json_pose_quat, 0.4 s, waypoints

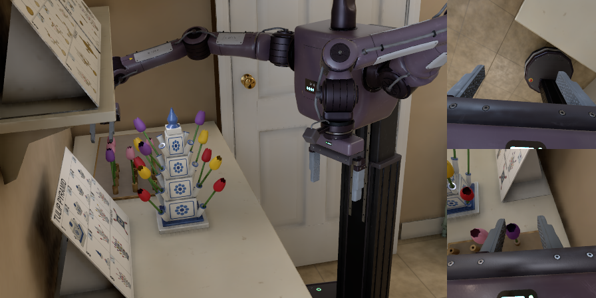R 617 -509 206, 42 64 -64, 84 -54 1, 48. L 445 334 298, 0 0 -100, 0 -100 0, 110. Base. Camera 1259 1046 852, -54 -74 -40, -80 60 -5
{"right": {"position": [0.617, -0.509, 0.206], "rotation": [0.200, -0.792, -0.437, -0.376], "gripper": 0.048}, "left": {"position": [0.445, 0.334, 0.298], "rotation": [0.000, -1.000, 0.000, 0.001], "gripper": 0.110}, "base": [0.000, 0.000, 0.000]}

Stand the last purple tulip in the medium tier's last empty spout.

{"right": {"position": [0.596, -0.512, 0.194], "rotation": [0.203, -0.788, -0.470, -0.342]}, "left": {"position": [0.445, 0.333, 0.298]}}
